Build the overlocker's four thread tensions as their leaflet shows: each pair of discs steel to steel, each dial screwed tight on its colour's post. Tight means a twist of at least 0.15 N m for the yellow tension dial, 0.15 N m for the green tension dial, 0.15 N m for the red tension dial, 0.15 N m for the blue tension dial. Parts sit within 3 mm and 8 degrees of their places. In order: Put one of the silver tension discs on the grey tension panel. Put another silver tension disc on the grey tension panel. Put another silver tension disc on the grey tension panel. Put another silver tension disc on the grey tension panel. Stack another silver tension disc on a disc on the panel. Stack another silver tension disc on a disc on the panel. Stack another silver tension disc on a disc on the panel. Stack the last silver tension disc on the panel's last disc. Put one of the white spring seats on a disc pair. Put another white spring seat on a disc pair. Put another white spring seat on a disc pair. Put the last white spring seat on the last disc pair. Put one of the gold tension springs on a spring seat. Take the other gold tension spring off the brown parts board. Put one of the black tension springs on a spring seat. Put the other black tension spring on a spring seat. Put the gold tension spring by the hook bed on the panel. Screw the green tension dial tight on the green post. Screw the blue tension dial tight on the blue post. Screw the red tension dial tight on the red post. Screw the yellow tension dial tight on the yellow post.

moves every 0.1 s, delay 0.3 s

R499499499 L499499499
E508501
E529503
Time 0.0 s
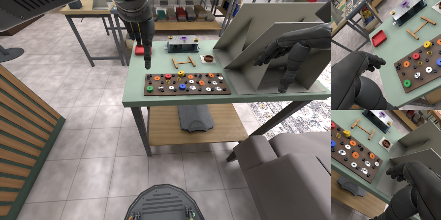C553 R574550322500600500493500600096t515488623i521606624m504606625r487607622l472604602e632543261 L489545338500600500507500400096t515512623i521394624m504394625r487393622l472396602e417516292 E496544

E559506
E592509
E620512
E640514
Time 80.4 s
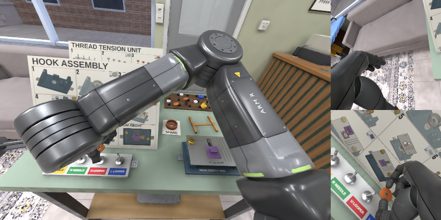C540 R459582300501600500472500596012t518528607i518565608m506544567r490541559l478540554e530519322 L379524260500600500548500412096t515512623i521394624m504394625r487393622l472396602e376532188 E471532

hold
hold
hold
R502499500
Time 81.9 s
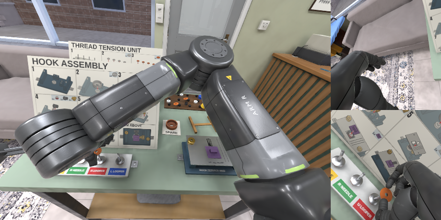C540 R457586300500600500472500596012t518528607i518565608m506544567r490541559l478540554e527522323 L379524260500600500548500412096t515512623i521394624m504394625r487393622l472396602e376532188 E471532

R502515499
R502517500
R501516500
R501511499
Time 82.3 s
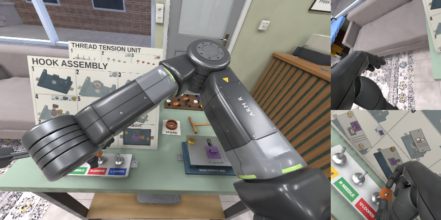C540 R457589300500600500472500596012t518528607i518565608m506544567r490541559l478540554e526524323 L379524260500600500548500412096t515512623i521394624m504394625r487393622l472396602e376532188 E471532

R501505499
R501502499t499501499i500498499
Rm500500501
Rr500500501
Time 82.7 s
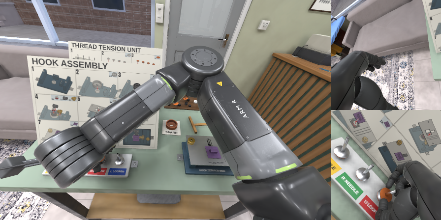C540 R457595300500600500472500596012t518528607i518565608m506544566r490541559l478540554e525528324 L379524260500600500548500412096t515512623i521394624m504394625r487393622l472396602e376532187 E471532

Ri500497499
R501499500i500498499
Ri500499500r500500499
R501498500t500499500i500501500r500500499
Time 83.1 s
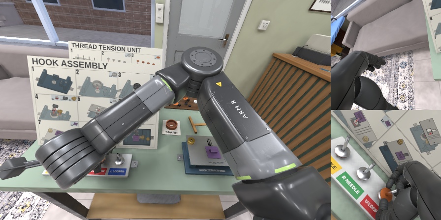C540 R457596300500600500472500596012t517528607i518565608m506544567r490541560l478540554e525528324 L379524260500600500548500412096t515512623i521394624m504394625r487393622l472396602e376532187 E471532

R501497500t500498500i500502500
R501496500t500497500i500502500
R501492500t500497500i500503500m500500499
R502486499t499496500i499505500m500500501r500500501l500500501
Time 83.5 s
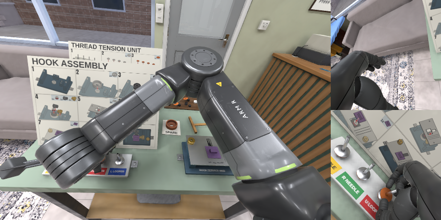C540 R457596300500600499472500596012t517527606i517566608m506544567r490541559l478540554e525528324 L379524260500600500548500412096t515512623i521394624m504394625r487393622l472396602e376532187 E471532

R507477499500501500500m500500502r500499503l500500502
R515470498500502500500m500500506r500499505l500500503
R530466499500503500500r500499505
R544465501500504500500m500500504r500500502
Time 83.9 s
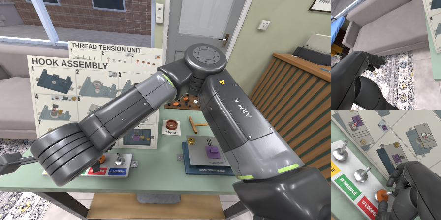C540 R458590300500600500473500596020t517523606i517571608m506544568r490541561l478540555e527525323 L379524260500600500548500412096t515512623i521394624m504394625r487393622l472396602e376532187 E471532

R553466506500505500500m500500502r500500502l500500502e552475498
R557466511500506500500e563471492
R558467515500506499500e568481491
R558468520500506499500l501499501
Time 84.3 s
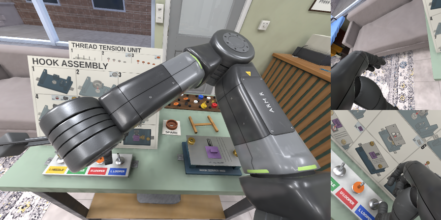C540 R471577301500600500477500597021t516522606i517572608m506544573r490540565l478540557e537519324 L379524260500600500548500412096t515512623i521394624m504394625r487393622l472396602e376532188 E471532

R556472525500505499500
R556475530500505499500
R555479534500506499500
R555482538500506500500e560527481
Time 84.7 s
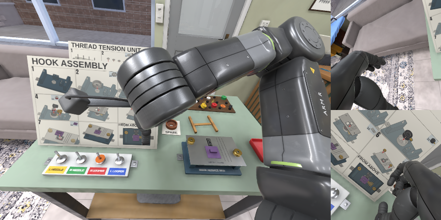C540 R495564308499600500486500599021t516522606i517572608m506544574r490540566l479540559e565511321 L379524260500600500548500412096t515512623i521394624m504394625r487393622l472396602e376532188 E471532

R554487541500506500500e555530479
R552492542500505499500
R551497544500505499500
R550502546501506499500
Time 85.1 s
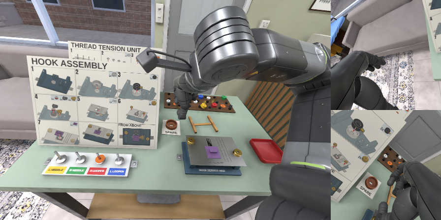C540 R521555325499600500495500600021t516522606i517572608m506544574r490540566l479539559e599525312 L379524260500600500548500412096t515512623i521394624m504394625r487393622l472396602e375532187 E471532

R548507546501506500500
R548512546501506500500
R547516545501506499500
R546521545501506499500
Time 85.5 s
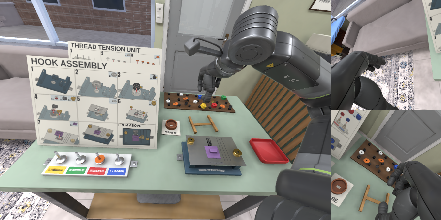C540 R540555342500600499502501600021t516522606i517572608m506544574r490540566l479539559e610536306 L379524260500600500548500412096t515512623i521394624m504394625r487393622l472396602e375532187 E471532

R545525543501505500500
R545529541501505500500
R544533539501506499500
R542536537501506499500
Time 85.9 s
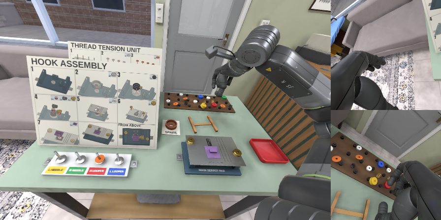C540 R562564363499600499510501599021t516522606i517572608m506544574r490540566l479539559e619547297 L379523260500600500548500412096t515512623i521394624m504394625r487393622l472396602e375532187 E471532

R540537533501506500500
R537537528501506500500
R530534521501505499500
R522530515501505499500
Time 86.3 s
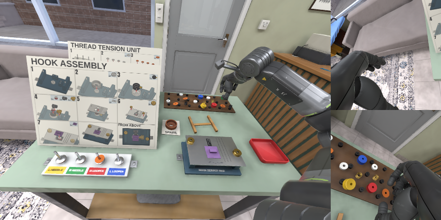C540 R580579378499600499519501598021t516522606i517572608m506544574r490540566l479539559e622551293 L379523260500600500548500412096t515512623i521394624m504394625r487393622l472396602e375532187 E471532

R513523509501505500500
R506516504501505500500
R501508501
hold
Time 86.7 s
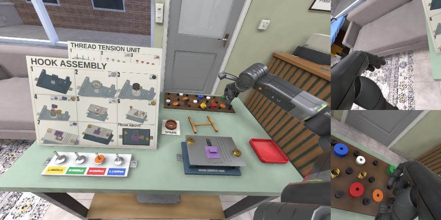C540 R591592385500600499526501597021t516522606i517572608m506544574r490540566l479539559e622552293 L379523260500600500548500412096t515512623i521394624m504394625r487393622l472396602e375532187 E471532

hold
hold
hold
R499499499
R498499499
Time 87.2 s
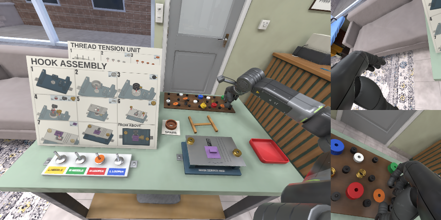C540 R591594386500600500528500596021t516522606i517572608m506544574r490540566l479539559e622553293 L379523260500600500548500412096t515512623i521394624m504394625r487393622l472396602e375532187 E471532

hold
R499498499
hold
hold
R499505500
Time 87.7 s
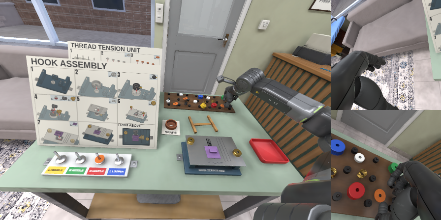C540 R591594386500600500528500596021t516522606i517572608m506544574r490540566l479539559e622552293 L379523260500600500548500412096t515512623i521394624m504394625r487393622l472396602e375532187 E471532

R499511501
R499513501
R499511499
R499507499
R500504499
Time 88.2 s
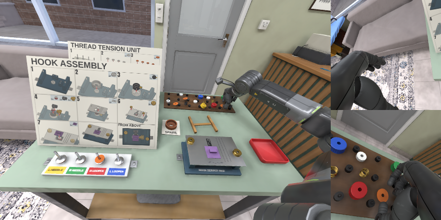C540 R590598386500600500528500596021t516522606i517572608m506544574r490540566l479539559e622553293 L379523260500600500548500412096t515512623i521394624m504394625r487393622l472396602e375532187 E471532

hold
hold
Rt501503500i501497500
Rt501505500i501495500
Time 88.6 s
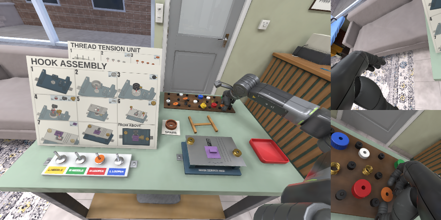C540 R590601386500600500528500596021t516522606i517572608m506544574r490540566l479539559e622553293 L379523260500600500548500412096t515512623i521394624m504394625r487393622l472396602e375532187 E471532

hold
R500500499i500495500
Ri500495500
Rt500501500
Ri500500501
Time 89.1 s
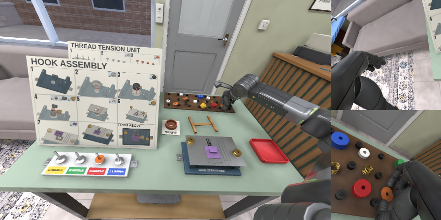C540 R590601386500600500528500596014t517527606i517568607m506544574r490540566l479539559e622553293 L379523260500600500548500412096t515512623i521394624m504394625r487393622l472396602e375532187 E471532

Rt500500499i500499499r500500499
R500499499t500501499i500498499m500500497r500500497l500500498
R500496499t500502499i500496499
R499490499m500500497r500500497l500500497
R494481497501499500500t500502499m500500497r500500497
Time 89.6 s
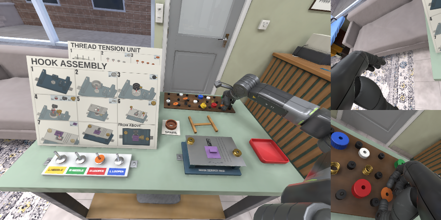C540 R590601386500600500528500596013t517527606i517566607m506543574r490540566l479539559e622553293 L379523260500600500548500412096t515512623i521394624m504394625r487393622l472396602e375532187 E471532

R488475493501498500500t500503499m500500497l500500498
R478471486500497500500i500496499m500500497r500501498l500501498
R468470478500497500500m500500497r499501498
R460469470500497500500
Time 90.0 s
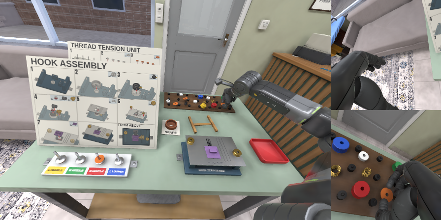C540 R588594385500600500527500596012t517528606i517565608m506544569r491540561l479539556e622552293 L379523260500600500548500412096t515512623i521394624m504394625r487393622l472396602e375532187 E471532

R457469464500497500500
R455471461499497500500
R455473459499497500500
R455474457499497500500
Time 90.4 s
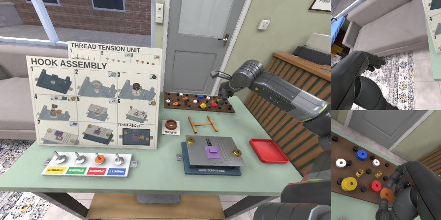C540 R572582373500600501523499597011t517528606i517565608m506544566r490541560l478540554e622551294 L379523260500600500548500412096t515512623i521394624m504394625r487393622l472396602e375532187 E471532

R456476456499497500500
R455478455499497500500e483482520 Le500501500
R455480455499497500500
R454482455499497500500
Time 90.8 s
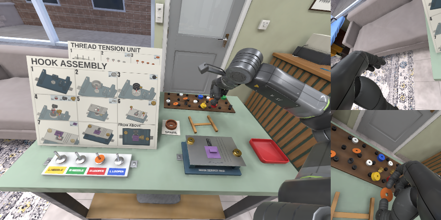C540 R553571355500600501519499598011t517528606i517565608m506544566r490541560l478540554e618548300 L379523260500600500548500412096t515512623i521394624m504394625r487393622l472396602e375532187 E471532

R453486455499497500500
R451489455499496500500e461463525
R450492455499496500500e457451518
R449497456499497500500e452439508
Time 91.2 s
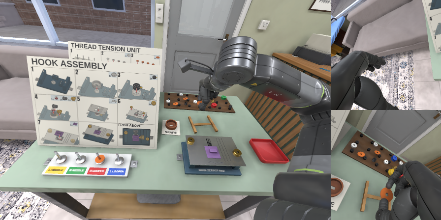C540 R534564336500600501514499599011t517528606i517565608m506544566r490541560l478540554e606538311 L379524260500600500548500412096t515512623i521394624m504394625r487393622l472396602e375532188 E471532

R448502458499497501500e443442503
R447507462499498501500e437454504
R446512466499497500500e429468506
R445518470499497500500e425481506
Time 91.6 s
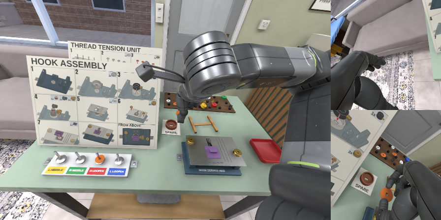C540 R512562318500600501509499600011t517528606i517565608m506544566r490541560l478540554e586515315 L379524260500600500548500412096t515512623i521394624m504394625r487393622l472396602e375532188 E471532

R446523474499497501500e427491504
R450527480499497501500e433500501
R457527486500497501500e444506500
R466525491500497501500e457510500
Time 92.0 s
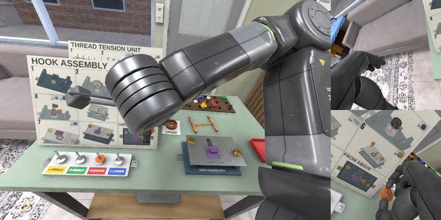C540 R492568306501600500506499600011t517528606i517565608m506544566r490541560l478540554e562506317 L379523260500600500548500412096t515512623i521394624m504394625r487393622l472396602e375532188 E471532

R475521494500497501500e469509500
R486517498500497501500
R494511499500497501500
hold
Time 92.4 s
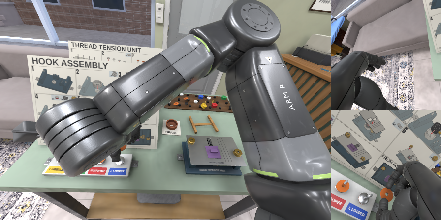C540 R474581300501600500501500600011t517528606i517565608m506544566r490541560l478540554e535508317 L379524260500600500548500412096t515512623i521394624m504394625r487393622l472396602e376532188 E471532

R501501500
R501499500500500501500
hold
hold
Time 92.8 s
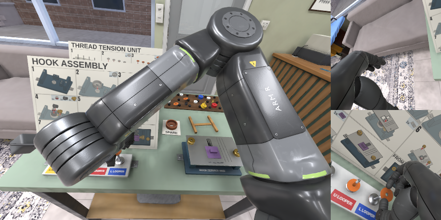C540 R472584300501600500498500600011t517528606i517565608m506544566r490541560l478540554e532510318 L379524260500600500548500412096t515512623i521394624m504394625r487393622l472396602e376532188 E471532

R502501500500500502500t500502500i501496498r500501499l500500499
R503502500499500503500
R502503500
R501504499500500501500
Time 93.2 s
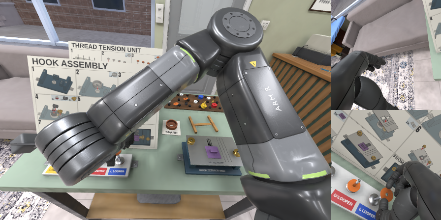C540 R471584300500600500498500600011t517528606i517565608m506544566r490541560l478540554e533510318 L379524260500600500548500412096t515512623i521394624m504394625r487393622l472396602e376532188 E471532

R501505499
R501505499
R502510500
R502515500
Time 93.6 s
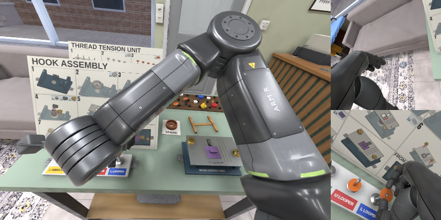C540 R472586300497600500498500600011t517528607i518564608m506544566r490542559l478540554e533512319 L379524260500600500548500412096t515512623i521394624m504394625r487393622l472396602e376532188 E471532

R501517500
R501516499
R501511499
R501507499
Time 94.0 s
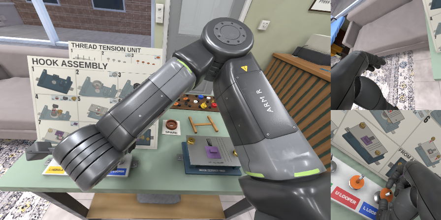C540 R472593301497600500498500600011t517527607i518564607m506544566r490542559l478540554e531515320 L379524260500600500548500412096t515512623i521394624m504394625r487393622l472396602e376532188 E471532

Ri500497499
Rt500502498i500498499m500500501r500500501
Rm500500502l501500501
Ri500497499
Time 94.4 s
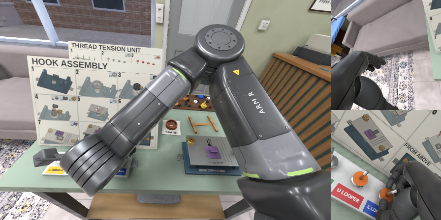C540 R472596300497600500498500600011t517527607i518564607m506544566r490542559l478540554e530517321 L379524260500600500548500412096t515512623i521394624m504394625r487393622l472396602e376532188 E471532

Rt500501499i500497499m500500501
R501499500t500501500i500499500m500500499l500500499
R501498500t500499500i500501500r500500499
Rt500498500
